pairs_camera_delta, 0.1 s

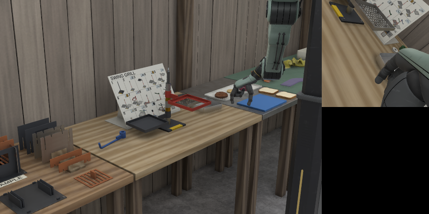R 454 -29 2513, -4 94 34, -97 -12 22, 48, tips 19 10 149, 20 101 150, 8 52 89, -13 49 80. Base. Camera 887, 0 -94 -33

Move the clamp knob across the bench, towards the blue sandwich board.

position x=-2 y=+1 z=+2 rotation rx=-0.1 ry=+0.1 rz=-0.1 grip=+1 thumb thumb_x=+0 thumb_y=+0 thumb_z=+0 index index_x=+0 index_y=+0 index_z=+0 middle middle_x=+0 middle_y=+0 middle_z=+0 ring ring_x=+0 ring_y=+0 ring_z=+0 | base forward=+24 left=+0 turn_left=+0.0
